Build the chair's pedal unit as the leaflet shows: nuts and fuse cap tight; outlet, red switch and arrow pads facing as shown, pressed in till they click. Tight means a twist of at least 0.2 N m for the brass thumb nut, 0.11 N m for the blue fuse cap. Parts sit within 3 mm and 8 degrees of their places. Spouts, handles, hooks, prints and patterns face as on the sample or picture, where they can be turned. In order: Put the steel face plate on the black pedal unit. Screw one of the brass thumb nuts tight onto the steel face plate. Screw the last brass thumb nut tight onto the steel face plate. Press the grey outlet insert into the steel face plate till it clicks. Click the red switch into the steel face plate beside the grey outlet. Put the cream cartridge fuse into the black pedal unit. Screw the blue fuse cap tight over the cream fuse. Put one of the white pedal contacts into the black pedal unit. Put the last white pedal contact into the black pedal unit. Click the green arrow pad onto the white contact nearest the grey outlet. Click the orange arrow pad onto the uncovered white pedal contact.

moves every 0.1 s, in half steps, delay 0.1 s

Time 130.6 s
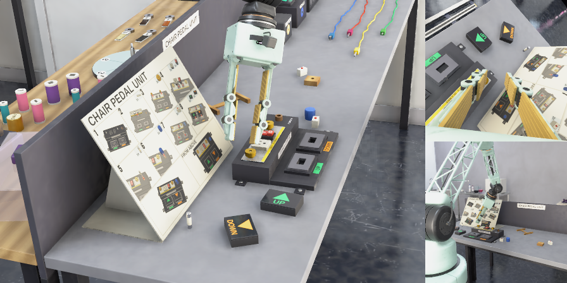C528 R503688604484587454411467469047e591524631

R435504398539440516500
R437508399538440515500
R435518398536436510500
R438526398534434506500
R437534402533436502500
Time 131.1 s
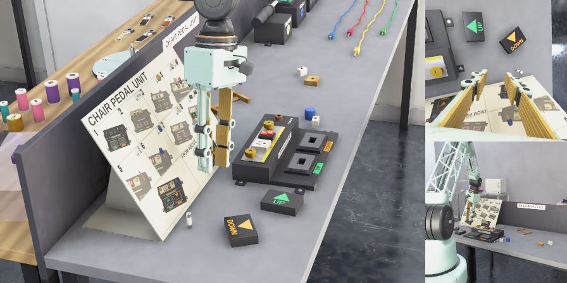C528 R487689579493597478445478419047e583532608

R443536410530442499500
R459532435521458500500
R478526462513474501500
R492512485503488503500
hold
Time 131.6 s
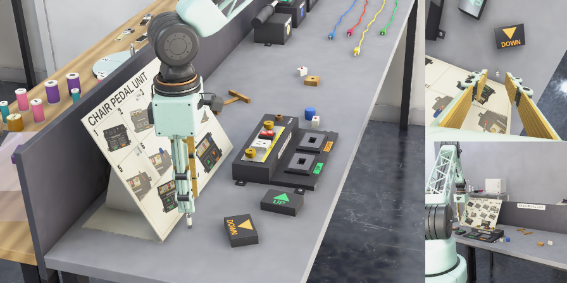C528 R474697558501600501490501401047e572554584

hold
hold
hold
hold
R500516500500500500476
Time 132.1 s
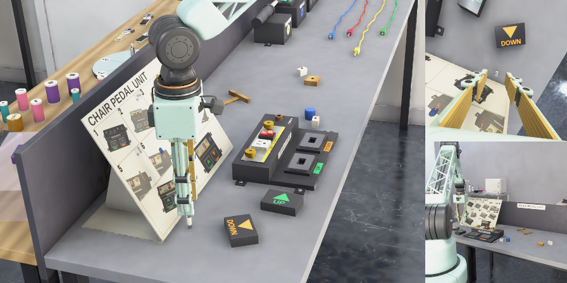C528 R474698558500600500490500401047e572553585

R500530500
R498534499
R500526497
R501514498
R500506500
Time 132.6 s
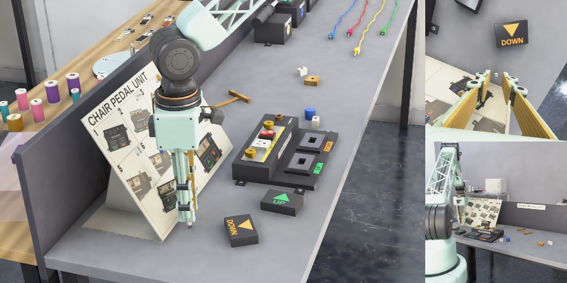C528 R474704558500600500490500401024e570556584

hold
hold
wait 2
R500500500500500500483
hold
hold
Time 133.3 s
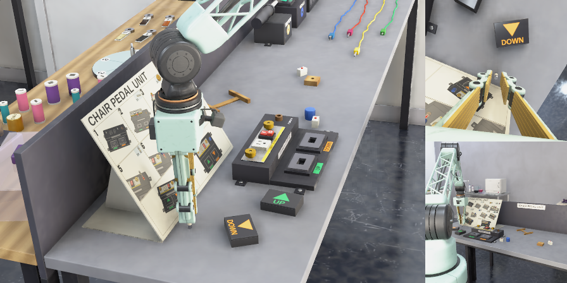C528 R474705558500600500490500401023e570556584

hold
hold
hold
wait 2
R500482500
R503460505500498500500
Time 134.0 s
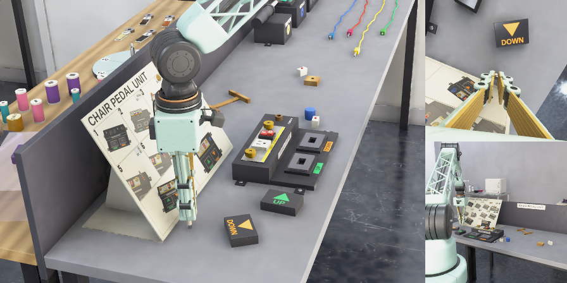C528 R474704558500600500490500401009e571555584

R516444527500488500500
R530440553500476500500
R546446581500464497500
R557452595500456497500
R559462605500454497500
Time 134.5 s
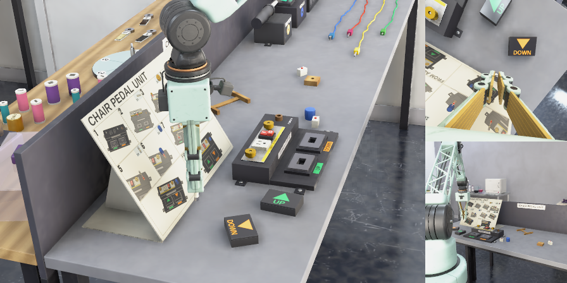C528 R480691568499600500507500400009e578543591

R562464608501452498500
R562476608503450497500
R564486609503450497500
R562496611503450497500
R564498612504450495500
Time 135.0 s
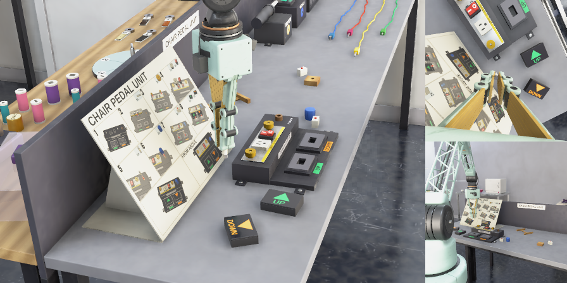C528 R499683600498600499555500416009e592523612

R564500612504450495500
R564502612503450497500
R564504612503450497500
R564508612503450497500
R562510611503452497500
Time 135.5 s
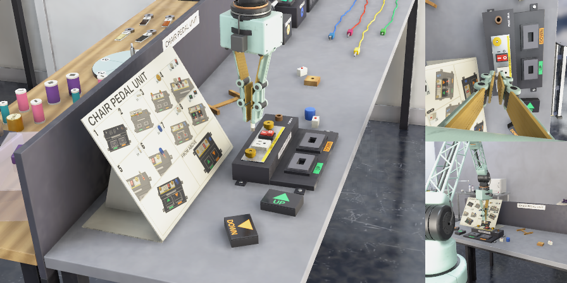C528 R514684628498600498585501447009e599516626

R562510611503452497500
R557512598504456498500
R546514581504464498500
R527516548505478497500
R508522518
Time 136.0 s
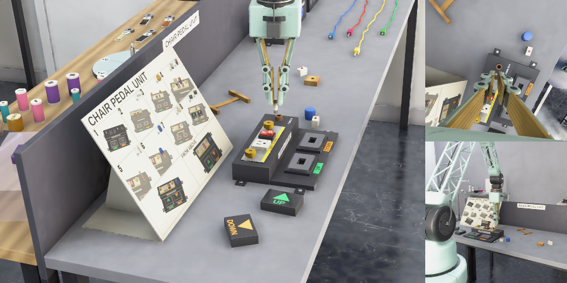C528 R530686655498600498599501486009e606512641

R502516501
hold
R500500500501500498500
hold
hold
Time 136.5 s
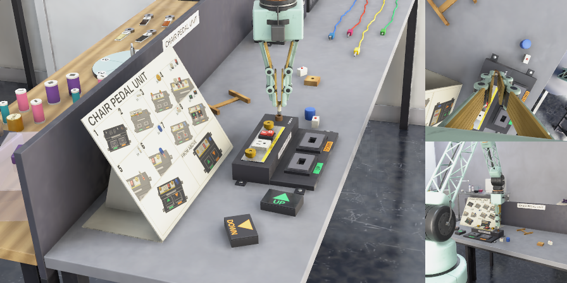C528 R531689657500600500599500490009e605514642

hold
R497504500
R497508500
R497510500
R500510500
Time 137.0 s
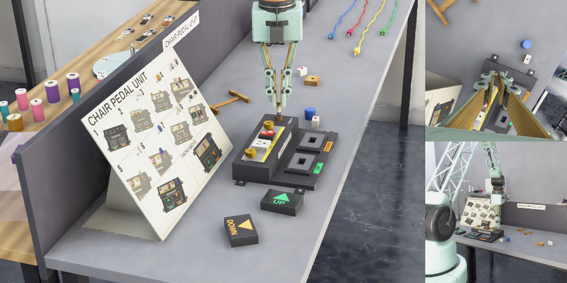C528 R531690657500600500599500490009e604514642

R500510500
R500510500
R500508500
R500510500
R500510500
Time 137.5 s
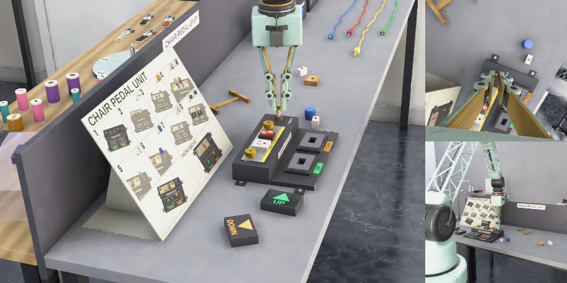C528 R531693657500600500599500490009e602516642

R500510500
R500508500
R500508500
R500510500
R500510500
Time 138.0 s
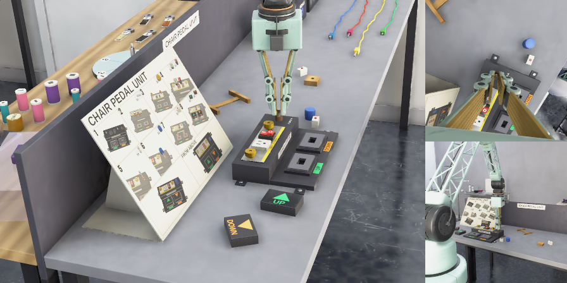C528 R531695657500600500599500490009e601517643

hold
hold
hold
R500500500500500500532
hold
hold
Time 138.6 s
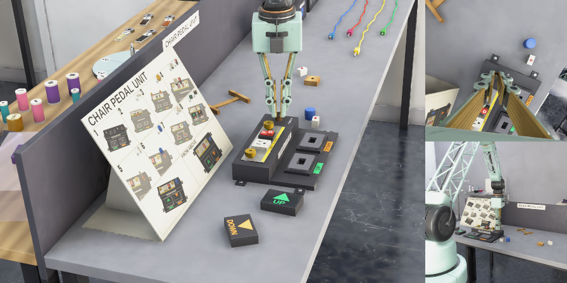C528 R531697657500600500599500490011e600518643

hold
hold
hold
hold
hold
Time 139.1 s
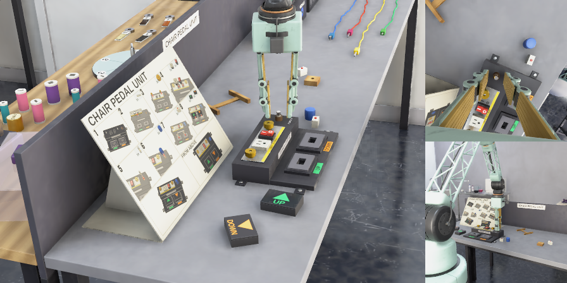C528 R531697657500600500599500490041e600518643

R500490500
R500474500
R514464512500488500500
R535468533500466500500
R554480553500448500500
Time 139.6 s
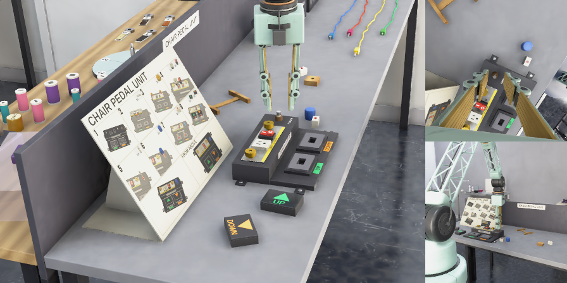C528 R534690661500600500600500502041e606513644

R565494562500440500500
R568508565500436500500
R565532562501438498500
R556550554503444497500
R538548539503462497500
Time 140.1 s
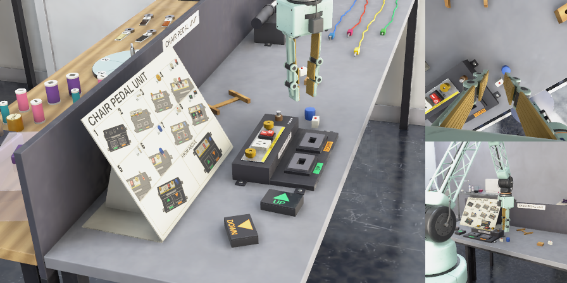C528 R551696677499600499583501555041e611512655

R523534520501480498500
R508516507501492498500
hold
hold
R500508500501500498500
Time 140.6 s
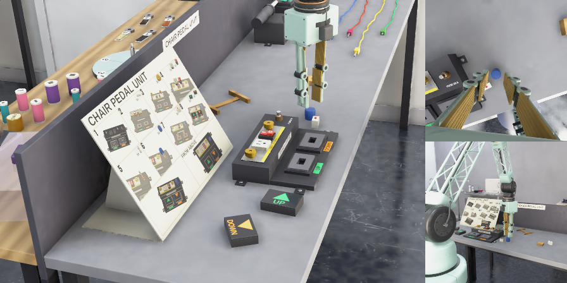C528 R554700680500600499578501563041e610514658

R500520500
R499532502
R499536502
R499530502
R500520500
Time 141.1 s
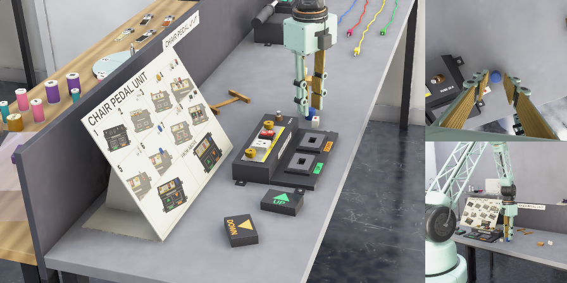C528 R554707680500600500578500563041e605517660

hold
R500502500
hold
hold
R500500500500500500460
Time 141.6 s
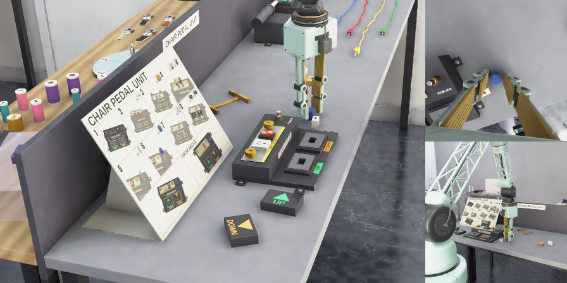C528 R554709680500600500578500563041e604519661

hold
hold
hold
hold
hold
hold
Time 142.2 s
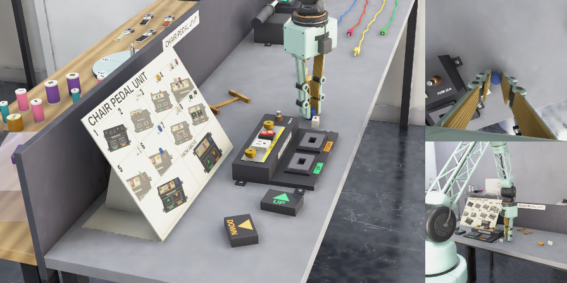C528 R554709680500600500578500563026e604519661

hold
R498484499
R495464496500498500500
R485438484500494500500
R471422472500490500500
R455418458501486498500
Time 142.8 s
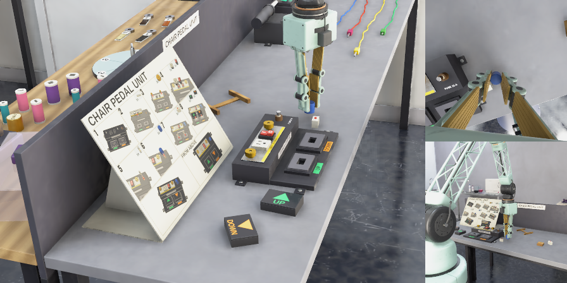C528 R552701679499600500576500565026e608515658

R443432447498482499500
R429462432498476499500
R421490426497474500500
R434518439499480502500
R458532460499488502500
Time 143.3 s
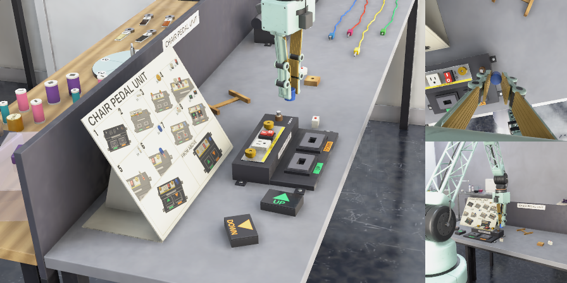C528 R536687663501600501563499578026e608511644

R480532480496494505500
R494526495
R500516503
hold
hold
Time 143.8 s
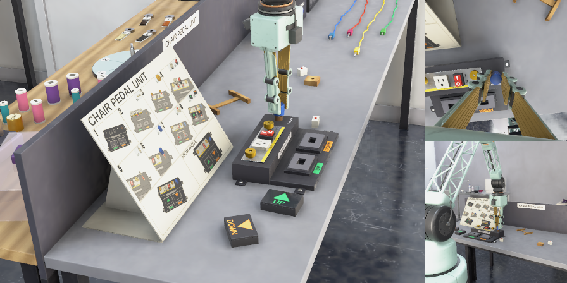C528 R530693658500600500558500581026e602516643

hold
hold
R498504499
R498506499
R500508500
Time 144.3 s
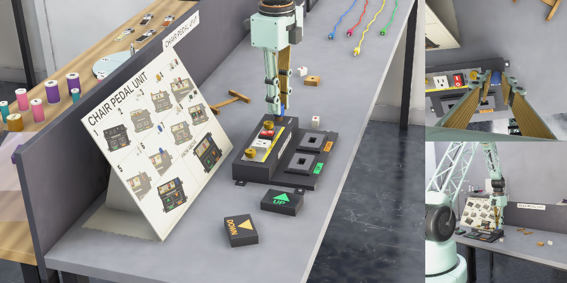C528 R530694658500600500559500581026e601517643

R500508500
R500510500
R500512500
hold
hold
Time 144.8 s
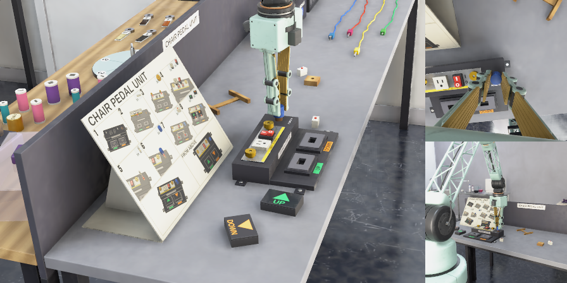C528 R530694658500600500558500581026e601517643

R501506498
R503500500
hold
R500502500
R500506500
